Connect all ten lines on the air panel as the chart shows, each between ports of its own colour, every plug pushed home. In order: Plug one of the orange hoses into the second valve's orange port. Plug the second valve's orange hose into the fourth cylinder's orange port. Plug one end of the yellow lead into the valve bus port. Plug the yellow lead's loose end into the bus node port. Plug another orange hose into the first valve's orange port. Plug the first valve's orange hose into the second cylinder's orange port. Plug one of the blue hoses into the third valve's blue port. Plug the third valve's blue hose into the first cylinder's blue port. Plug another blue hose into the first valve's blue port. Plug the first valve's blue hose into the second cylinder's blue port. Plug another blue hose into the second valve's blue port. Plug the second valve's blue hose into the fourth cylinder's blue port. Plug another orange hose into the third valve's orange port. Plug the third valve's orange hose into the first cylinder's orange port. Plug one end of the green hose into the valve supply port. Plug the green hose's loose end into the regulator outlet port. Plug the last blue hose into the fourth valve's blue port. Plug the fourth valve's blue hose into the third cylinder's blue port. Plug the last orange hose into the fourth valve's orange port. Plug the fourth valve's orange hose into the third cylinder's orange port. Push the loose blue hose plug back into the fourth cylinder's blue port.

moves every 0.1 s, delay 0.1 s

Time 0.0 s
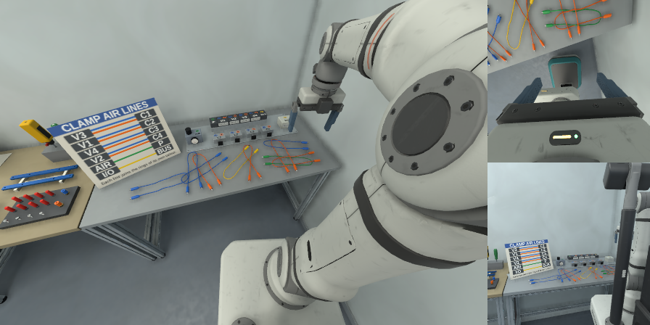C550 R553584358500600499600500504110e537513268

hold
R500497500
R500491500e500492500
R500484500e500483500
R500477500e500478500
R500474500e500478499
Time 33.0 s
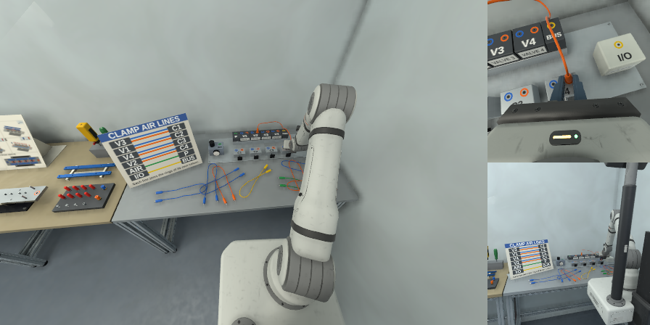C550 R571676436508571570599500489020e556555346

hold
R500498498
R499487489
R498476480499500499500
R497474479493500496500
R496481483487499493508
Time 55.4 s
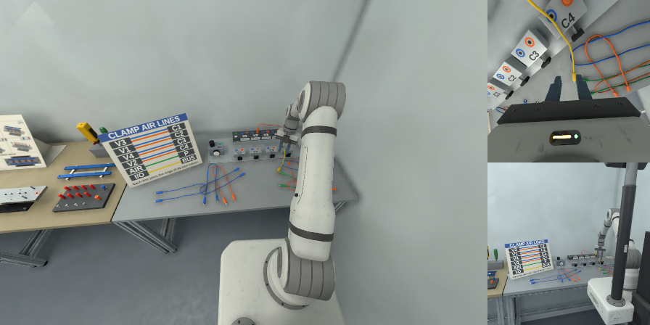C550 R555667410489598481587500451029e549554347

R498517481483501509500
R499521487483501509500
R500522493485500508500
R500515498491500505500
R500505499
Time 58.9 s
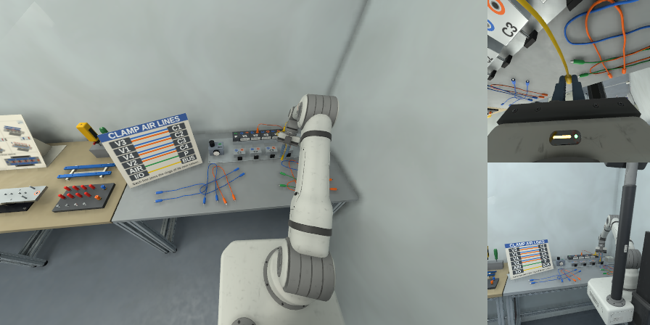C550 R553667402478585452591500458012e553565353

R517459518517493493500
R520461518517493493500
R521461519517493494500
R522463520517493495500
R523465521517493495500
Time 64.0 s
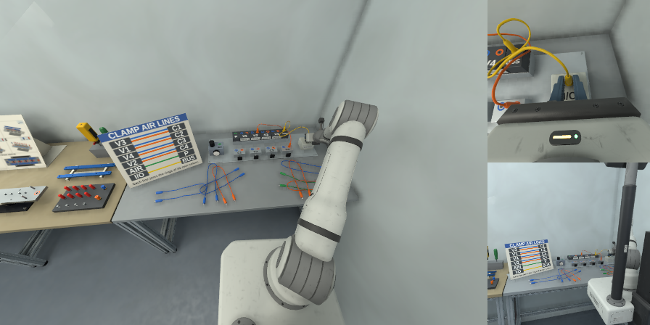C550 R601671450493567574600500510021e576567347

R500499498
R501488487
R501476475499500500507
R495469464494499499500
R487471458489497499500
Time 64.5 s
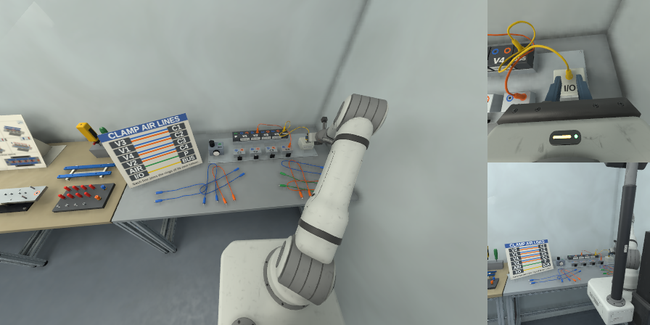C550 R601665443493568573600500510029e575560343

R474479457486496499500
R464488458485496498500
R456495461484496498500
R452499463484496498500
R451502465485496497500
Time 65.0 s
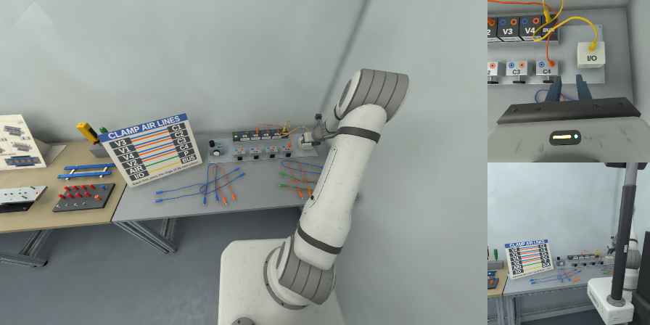C550 R584656422491584553599500517029e565541331

R450503466485496497500
R449504467485496497500
R450505468485496497500
R449506469485496497500
R449506470485496497500
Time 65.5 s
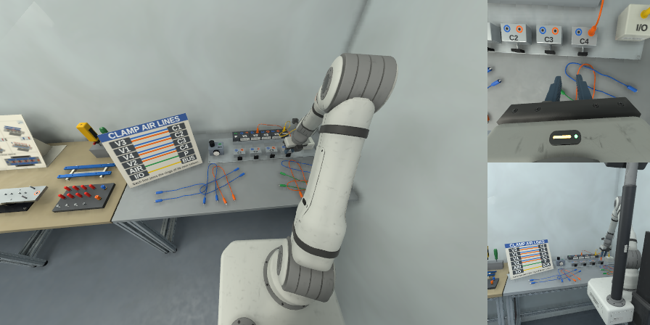C550 R558658404493595529597500524029e551533326

R450506470485496496500
R450507470485496496500
R449507470486497496500
R449507471486497497500
R450508471486496497500
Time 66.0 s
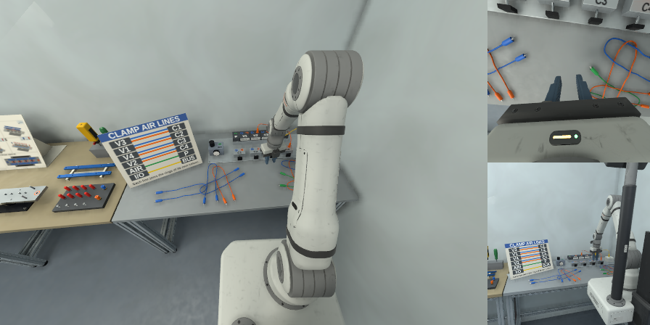C550 R532662388500600503595499530029e536532325

R451508471486496496500
R450508471486496496500
R450508471486496496500
R451509471487497496500
R451509471487497495500
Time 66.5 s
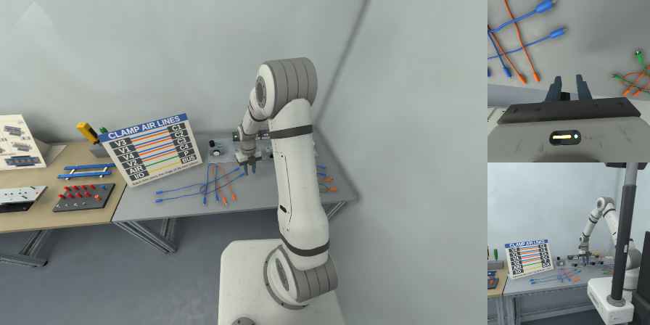C550 R508665374508598481593499536029e520536328

R451509471487496495500
R451510471487496495500
R453512472487497496500
R457514474488497496500
R468518481490498496500
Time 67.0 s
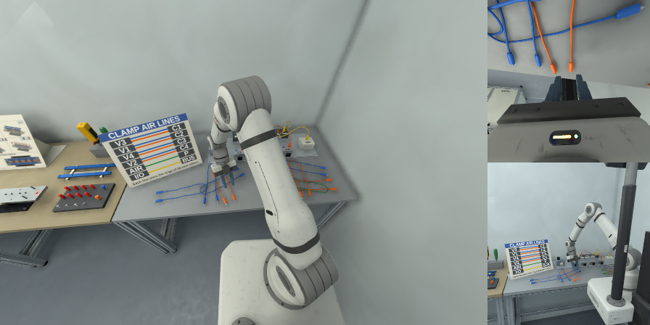C550 R481671357521588458590499543029e500545331

R480521489492498497500
R491515495495499499500
hold
hold
R501500500500500500500
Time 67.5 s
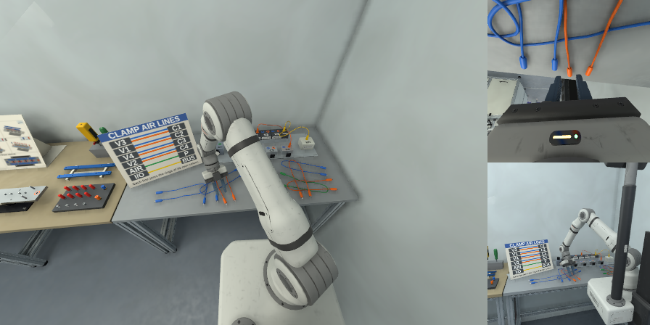C550 R473678352525583450589500545029e491555335

R501501500499500499500
R504504493494500497500
R508507487489500495500
R509510486488501494500
R507511488489501495500
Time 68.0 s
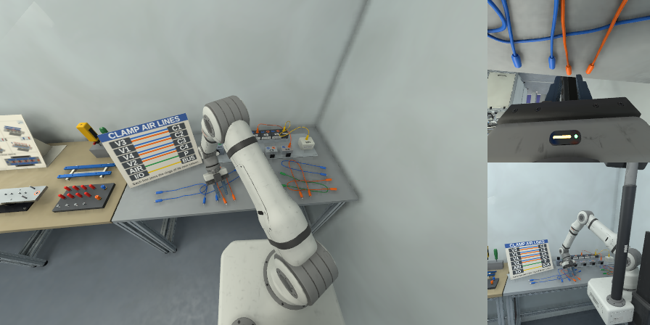C550 R475679350529577444589500545029e489559337

R504511492492500496500
R502512497495500497500
R501511499
R501508500
R500504500
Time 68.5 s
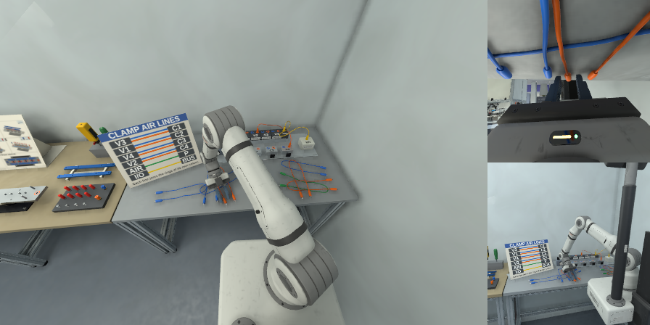C550 R477686346533568434590500545029e487568341

hold
hold
R500500500500500500471
hold
hold
hold
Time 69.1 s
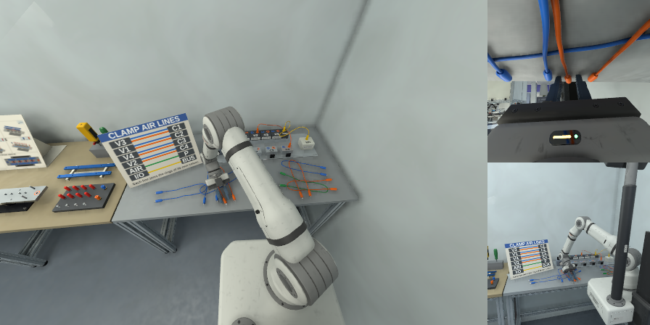C550 R477687346533568434590500545023e487569342

hold
hold
hold
hold
hold
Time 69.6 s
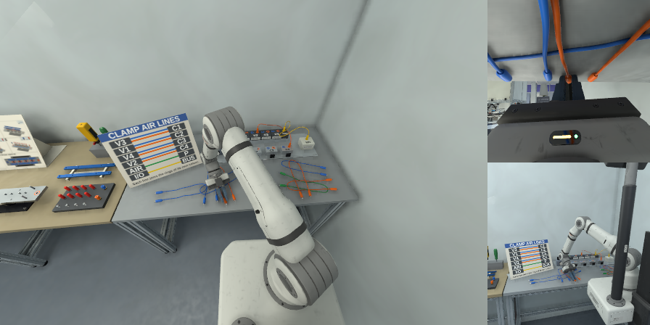C550 R477687346533568434590500545011e487569342

R500484499502499501500
R500467500504499502500
R501454501508497504500
R503449503511496506500
R504446506513495507500
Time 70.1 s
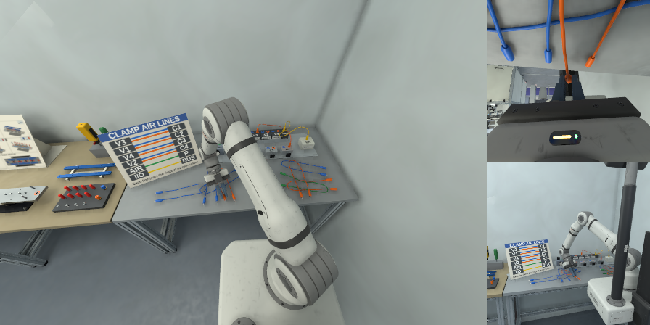C550 R477675347532573439589500546011e490558336

R505446508513495507500
R506446510512495507500
R506446511511495507500
R507446511511495507500
R508446512510495507500
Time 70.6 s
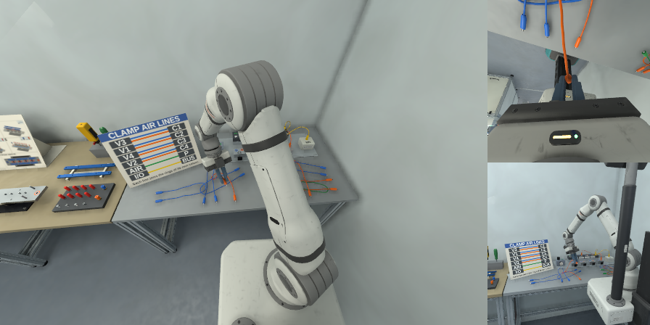C550 R480647351525588461584500554011e504533316

R508446513510495506500
R508446513509495506500
R508446512509495506500
R508446512508495506500
R509446512507495506500
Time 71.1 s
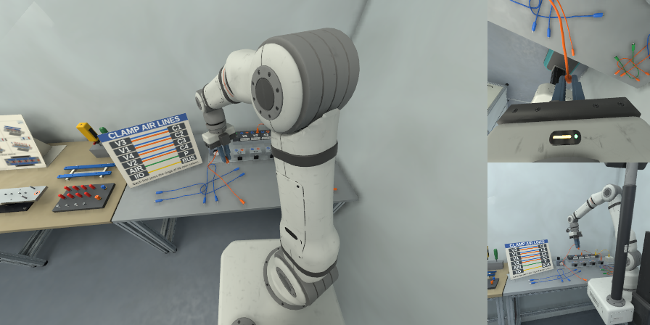C550 R484618358516596479579500562011e518520298

R510447512507495506500
R511446511506495505500
R511446509506495504500
R512446508505495504500
R514447507504495504500
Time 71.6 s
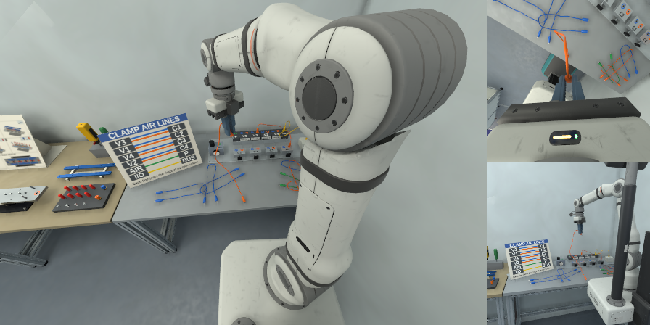C550 R489589364507599492573500569011e527516286

R517447505504495504500
R519448502504495503500
R524451499503495503500
R530455497502495503500
R538463495501495502500
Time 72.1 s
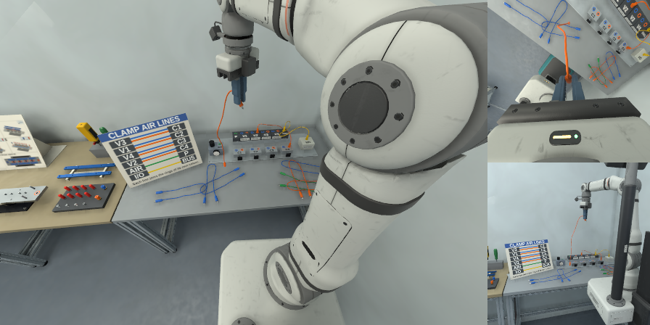C550 R498561366500600500566500575011e532514280

R545471493501495501500
R551484493501495500500
R554496493501495500500
R553510494500495499500
R549523494500495498500
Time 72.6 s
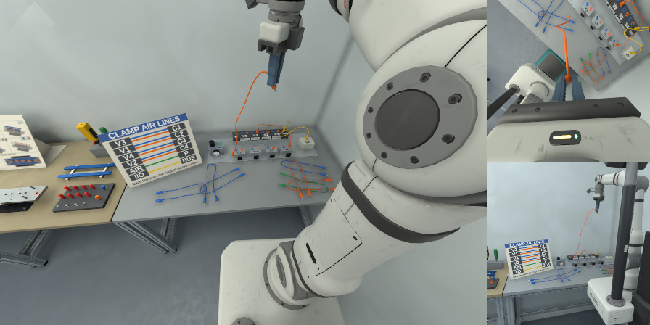C550 R523549363497600502558500581011e536513272

R540536495499495498500
R532545497499495498500
R523552502499494497500
R515553507498494496500
R506551517498495496500
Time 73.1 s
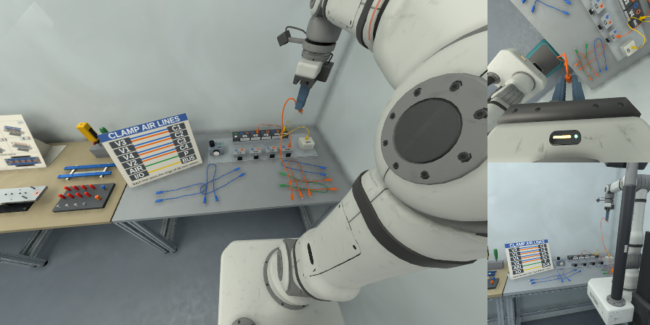C550 R542568361499600500550500587011e537513268

R498547528498495496500
R490539537498495495500
R485533541498495495500
R482528544498495494500
R481525545498495493500
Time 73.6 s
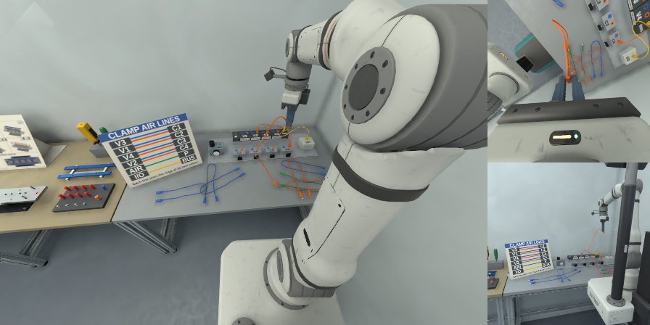C550 R540591376508600496542501591011e537515286

R480523545498495493500
R481521542498496493500
R488513526
R495505510500499499500
hold
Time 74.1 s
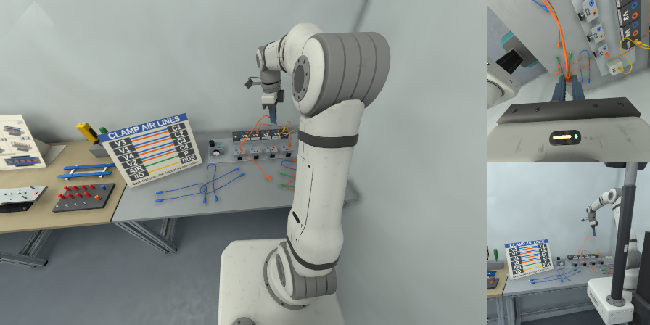C550 R532602396519598493535500594011e531523311

hold
R500500500
hold
hold
hold
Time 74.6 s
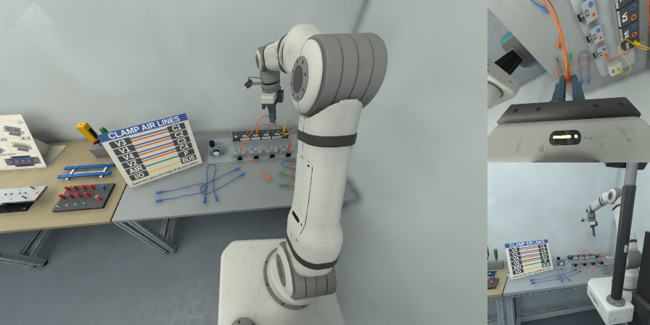C550 R531603397519598493534500594011e531523311

hold
hold
R494509516502504506500
R487519533505508512500
R485525542506509514500
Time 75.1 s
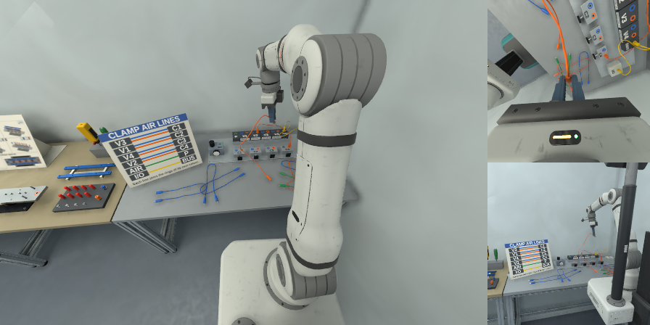C549 R530604400516598494536500593011e531524313

R484523541507509514500
R484522539508509514500
R484523540509509514500
R484524541510510514500
R484524539510510514500
